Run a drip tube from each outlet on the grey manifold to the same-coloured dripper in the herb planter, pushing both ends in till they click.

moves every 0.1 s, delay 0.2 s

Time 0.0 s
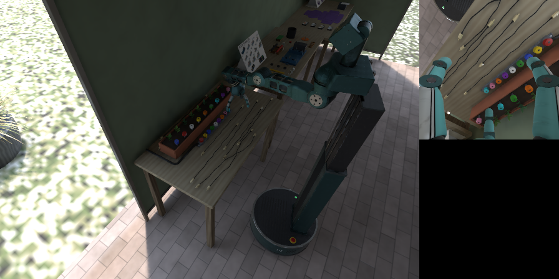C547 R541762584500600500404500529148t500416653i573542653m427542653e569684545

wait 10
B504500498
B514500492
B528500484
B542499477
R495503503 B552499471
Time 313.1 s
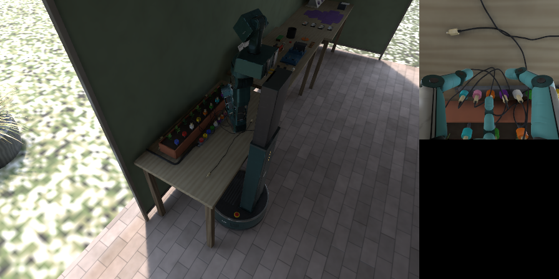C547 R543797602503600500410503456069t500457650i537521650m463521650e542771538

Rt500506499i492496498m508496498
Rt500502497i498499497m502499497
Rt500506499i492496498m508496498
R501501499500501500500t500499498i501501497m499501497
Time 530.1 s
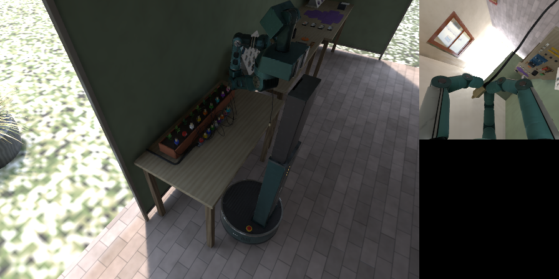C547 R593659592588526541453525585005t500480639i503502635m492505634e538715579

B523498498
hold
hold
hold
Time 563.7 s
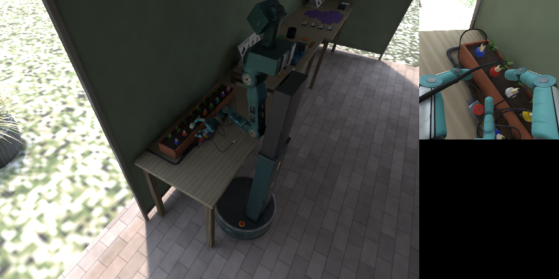C547 R473786541416555503502497600068t500457648i536521649m463521649e566751507

R509501486493505473500
R511501486495507473500t500500501
R512501486496508473500
R514501486497510473500
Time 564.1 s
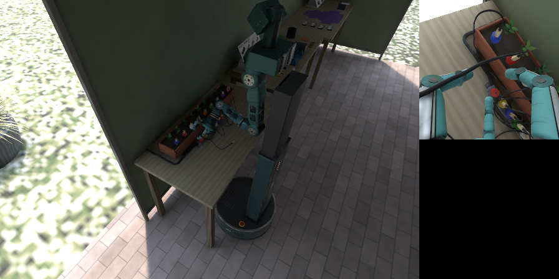C547 R477787535443582500508506600068t500458650i537521650m463521650e565752514

R515501487497511474500
R516502487498511477500t500499501
R516502488499511479500
R517502489500508485500
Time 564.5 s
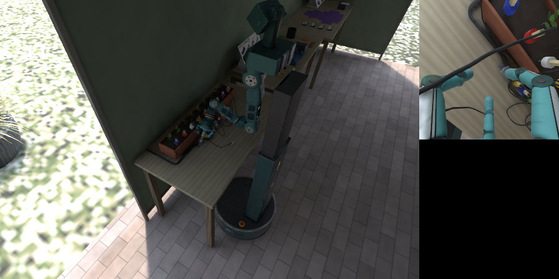C547 R484788529477597502524504597068t500458650i537521650m463521650e559753520

R516501491500504491500
R510501494499502496500
R504500498
R501500500500500500500
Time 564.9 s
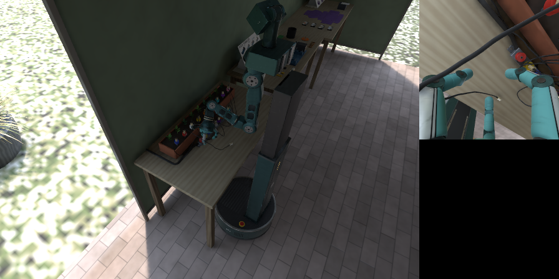C547 R491789525497600503533498594069t500457651i537521650m463521650e558753521

R500500500t500500499
hold
hold
hold
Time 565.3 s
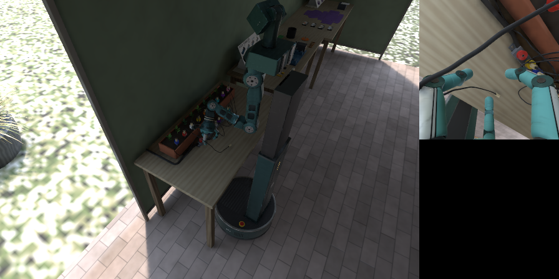C547 R492789525497600503534499594069t500457650i537521650m463521650e558753521

hold
hold
hold
hold
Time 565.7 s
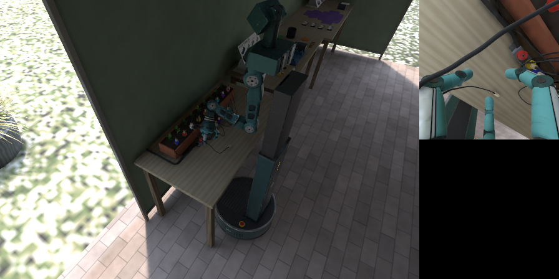C547 R492789525497600503534499594069t500458650i537521650m463521650e558753521

hold
hold
hold
hold
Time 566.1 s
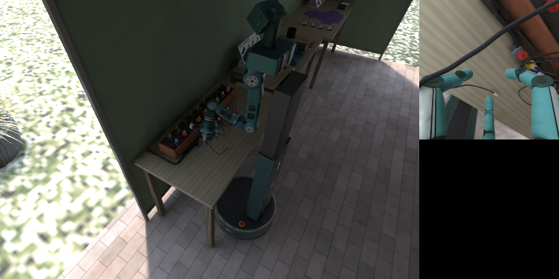C547 R492789525497600503534499594069t500457650i537521650m463521650e558753521

hold
hold
Rt500499501
hold
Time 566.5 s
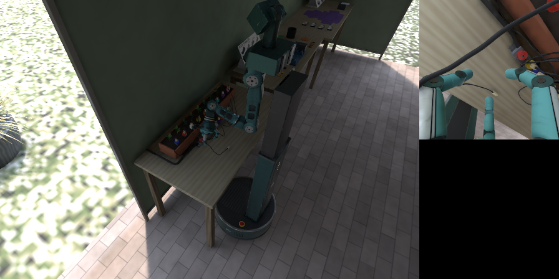C547 R492789525497600503534499594069t500457650i537521650m463521650e558753521

hold
hold
Rt500501500
hold
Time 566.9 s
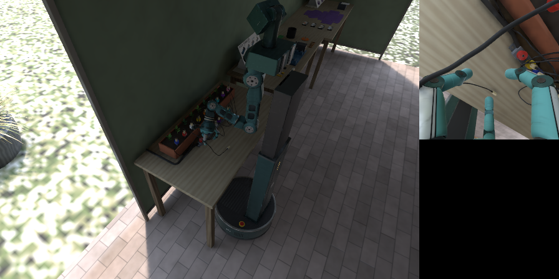C547 R492789525497600503534499594069t500457651i537521650m463521650e558753521

hold
Rt500501499
hold
Rt500500499
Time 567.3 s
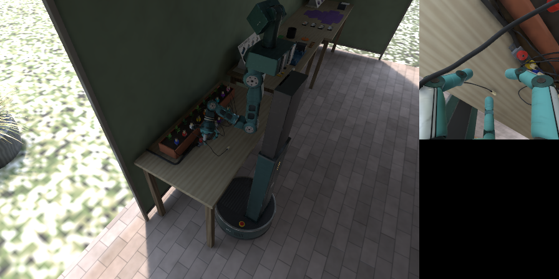C547 R492789525497600503534499594069t500457651i537521650m463521650e558753521

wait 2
B500500496
B501500486
B502500470
R500500501 B503500454
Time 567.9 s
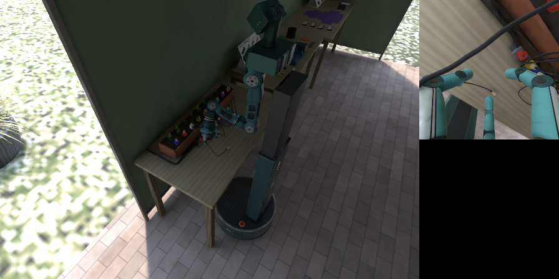C547 R492789525497600503534499594068t500458650i537521650m463521650e558753521

B504500441
B505500432
R500500501 B506500427
B506500426
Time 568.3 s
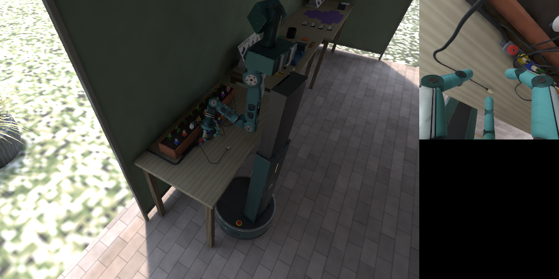C547 R493789535497600503545499589068t500458650i537521650m463521650e559753523

B505500428
B505500434
B504500444
B503500458
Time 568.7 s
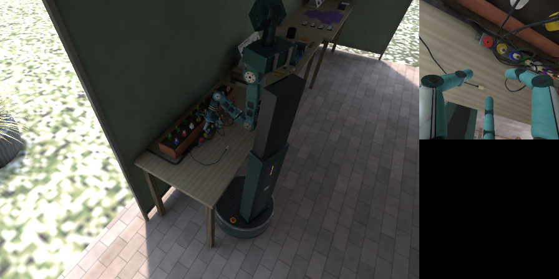C547 R498789553498600503563499578068t500458650i537521650m463521650e560753527

B502500473
B501500489
R499500499
hold
